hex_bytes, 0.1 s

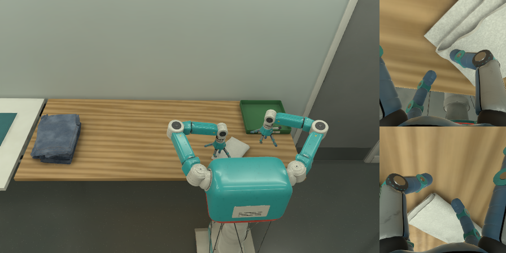R 560 1533 1412, 0 100 0, -62 0 -78, 40, tips 0 -27 123, 92 0 112, 0 26 123, -94 0 110. L 249 1577 1315, -2 100 -6, 57 6 82, 30, tips 0 22 124, 96 0 108, 0 -22 123, -96 0 108. Base. Camera 1643, 3 71 70, 100 -4 0

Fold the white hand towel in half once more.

800800800800800800AF48008008008008008008008008008008008007F77FF8017FE811833C2D800800800800800800800800800800800800800800800
